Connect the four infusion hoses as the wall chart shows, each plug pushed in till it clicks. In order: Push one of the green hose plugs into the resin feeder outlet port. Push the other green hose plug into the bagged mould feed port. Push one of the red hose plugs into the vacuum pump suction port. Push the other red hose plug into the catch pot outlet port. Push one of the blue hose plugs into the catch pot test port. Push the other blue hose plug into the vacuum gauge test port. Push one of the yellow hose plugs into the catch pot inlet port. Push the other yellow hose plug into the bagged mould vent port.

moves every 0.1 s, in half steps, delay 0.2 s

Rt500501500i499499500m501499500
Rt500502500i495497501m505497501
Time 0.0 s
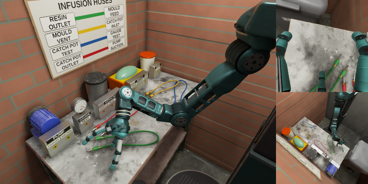C535 R467647351447576462446504584148t500416653i573542653m427542653e548630385

Rt500521506i485491505m515491505
Rt500522506i485491504m515491504
Rt500522505i485491503m515491503
Rt500526501i485491502m515491502
Rt500529498i485491501m515491501
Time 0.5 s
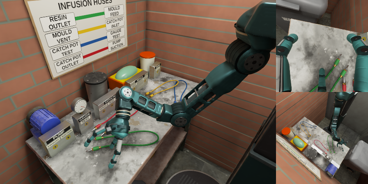C535 R467647351447576462446504584112t500438659i557533657m443533657e548630385

Rt500529495i485491500m515491500
Rt500528492i485491499m515491499
Rt500526489i485491498m515491498
Rt500525487i487492497m513492497
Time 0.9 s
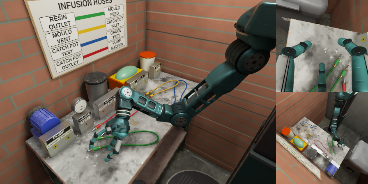C535 R467647351447576462446504584066t500470656i541524658m459524658e548630385

Rt500523485i490494497m510494497
Rt500520484i493496497m507496497
Rt500517485
Rt500514487 B505500505
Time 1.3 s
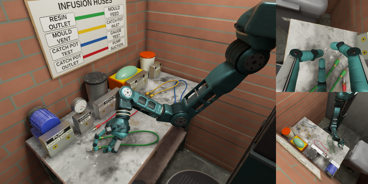C535 R467647351447576462446504584024t500502639i526515654m474515654e548630385

Rt500513483i499499499m501499499 B516500516
Rt500513484 B527501528
Rt500509488 B529501529
R493504503t500505491 B519500518
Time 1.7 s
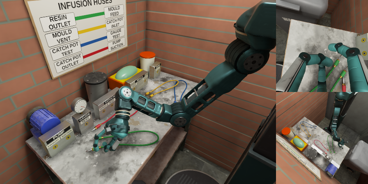C535 R465647350448576461444504583033t500522619i522513653m477513653e544630387

Rt500502494
Rt500501495
R514492492
hold
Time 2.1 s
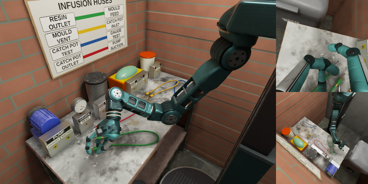C535 R459648349451576458440505580037t500529608i522513652m478513652e539630388

Rt500500501
Rt500500501
hold
hold
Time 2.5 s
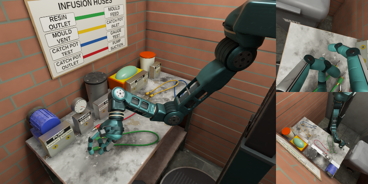C535 R461647348450576459440504580037t500529606i522513652m478513652e540630388

hold
hold
R497506512507494510500
R494510522516488521500
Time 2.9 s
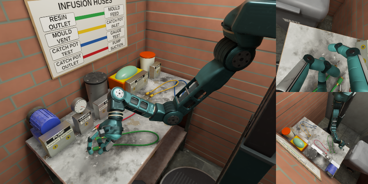C535 R461647348450576459440504580037t500529607i522513652m478513652e540630388

R496514531524484535500
R498514537530482543500
R497518542537482542500
R494518545540482540500
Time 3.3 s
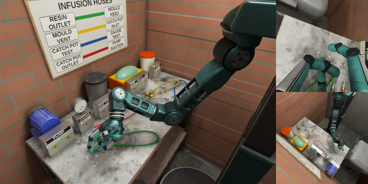C535 R460649353441571463435484574037t500530606i522513652m478513652e544633388

R490520550544482534500
R488522554547484529500
R489524558549484525500
R490524560553482523500
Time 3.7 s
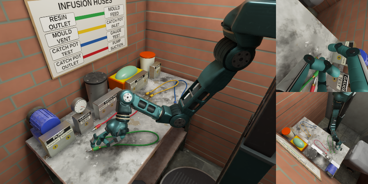C535 R458653363427563474435447555037t500529607i522513652m478513652e549636389

R488524564553478517500
R488526567553476510500
R486526574550472502500
R486526574546468498500
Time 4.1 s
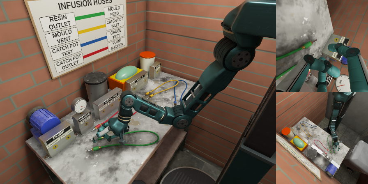C535 R455658376421559485439424522037t500530606i522513652m478513652e551637389

R487522565535468493500
R489518551522474489500
R495510529511486492500
R497502510505494496500
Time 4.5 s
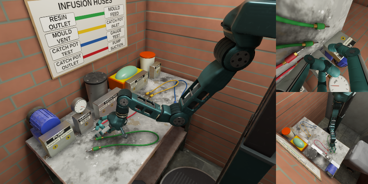C535 R453664391426566485436425484037t500529606i522513652m478513652e546634392

hold
hold
R496516498499502496500
R493532498498502491500
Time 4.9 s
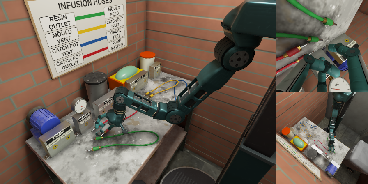C535 R452664392428567484435426481037t500530606i522513652m478513652e545633393

R492544499498502487500
R494548499499502486500
R497544500500502490500
R499536498
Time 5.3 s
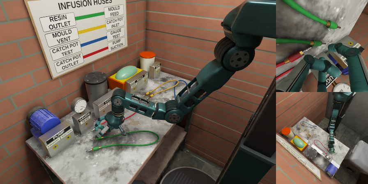C535 R451671392432572484430431482037t500529606i522513652m478513652e542631393

R502524499499500498500
R503514500
R501506502
hold
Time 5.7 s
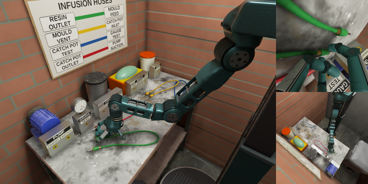C535 R451678392435574484428433483037t500529607i522513652m478513652e541631393

hold
hold
Ri494496501m506496501
Ri487492494m513492494
Ri487492494m513492494
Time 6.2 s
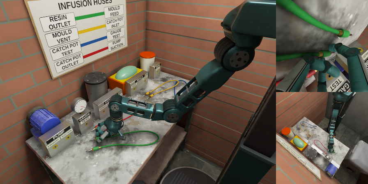C535 R451678392435574484428433483036t500530606i521512653m479512653e541631393

Ri487492493m513492493
Ri487493493m513493493
hold
hold
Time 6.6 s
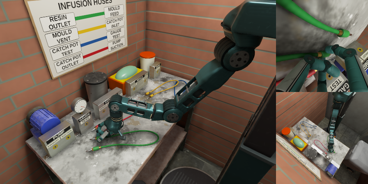C535 R451678392435574484428433483026t500529606i514508650m485509650e541631393

hold
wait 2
R504474505502500506500
R511448512502502513500
R530432533503506520500
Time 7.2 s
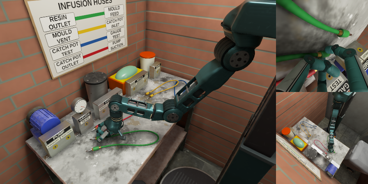C535 R451677392434573484429432483025t500529607i514508650m485509650e542632393

R551432554503512523500
R564442572503522523500
R571454577501530522500
R573464580500532520500
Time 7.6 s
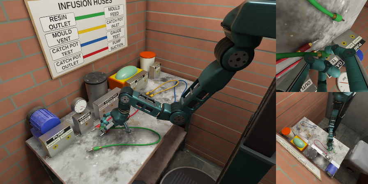C535 R460663402423563492438422487025t500530606i514508650m485509650e554638395

R572466581502532519500
R572466581503532518500
R572466581503532518500
R572466581505530516500
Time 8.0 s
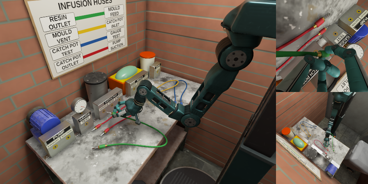C535 R475655419415552511448415499025t500529606i514508650m485509650e569643395

R572466581507530515500
R572466581508528514500
R570464582508528511500
R567460582510526510500
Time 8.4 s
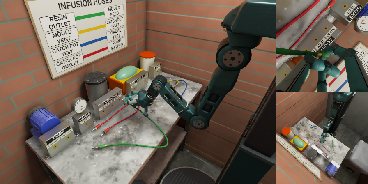C535 R489648436414542530458409505025t500530606i514508650m485508650e580644393

R563456583513524510500
R560452582514524509500
R556446583513526508500
R552442581513528508500
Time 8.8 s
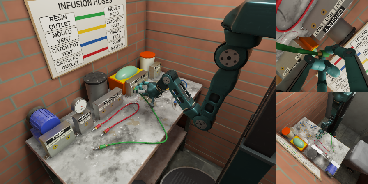C535 R505637456419531550466406504025t500529606i515508650m486508650e583645393

R549438581516528508500
R548438579518528507500
R547436582516526505500
R547438582515524503500
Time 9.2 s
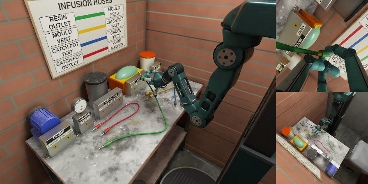C535 R515624473429521568471404500025t500530606i515508650m486508650e580644398

R547436582517522502500
R547436582517520499500
R547436582518520497500
R549438581516520495500
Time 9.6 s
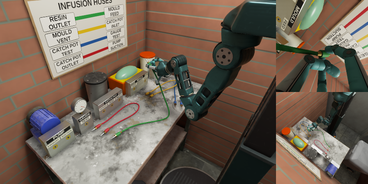C535 R524613488439513578472404494025t500529606i515508650m486508650e575641409

R549438581516518495500
R549436581516516495500
R552436578515516493500
R563440573513518490500
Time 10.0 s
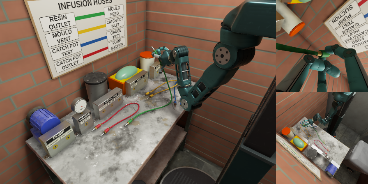C535 R534600505449505586468406487025t500530606i515508650m486508650e572637422

R574446561513518488500
R590454542513516485500
R603462522512516483500
R610472506510516480500
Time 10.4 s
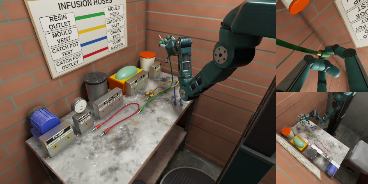C535 R549588518459501591458411482025t500529606i515508650m486508650e574631434

R612480495509516478500
R612484488509516476500
R613486487506516475500
R613486487502516473500
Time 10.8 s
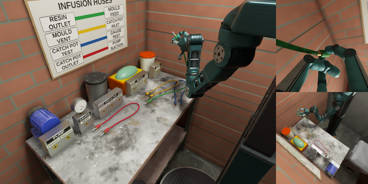C535 R573584518470500595443420482025t500530606i515508650m486508650e583631436

R613490490499514473500
R603508497493512475500
R585532503487510480500
R542564516483506488500
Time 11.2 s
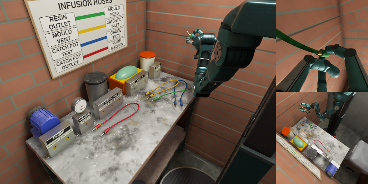C535 R596583516479505598428432488025t500529606i515509651m487508650e593630437

R497588525482502496500
R465600529481498502500
R452600529481496502500
R450600530481496502500
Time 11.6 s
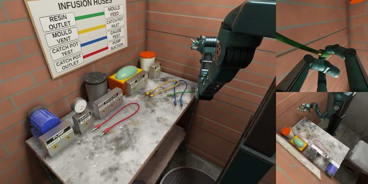C535 R599599521481518596425434498025t500530606i515509651m486508650e592634431

R450598530480496500500
R450598530482496499500
R450598530480494497500
R449598532480494497500
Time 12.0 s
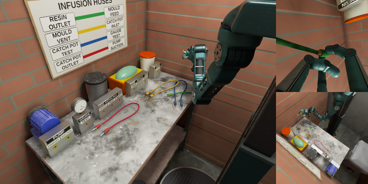C535 R588620527478531593425434504025t500529606i515509651m486508650e587636427

R450598530481494495500
R450598530482494493500
R450598530481492492500
R450596533481492492500
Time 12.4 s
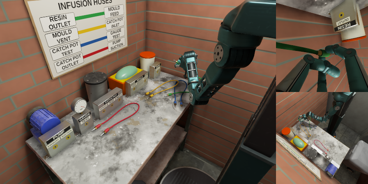C535 R578641533475543587422438509025t500530606i515509651m486508650e584636427

R448596534481492492500
R447592536481494492500
R442584536483494491500
R443566538486498491500
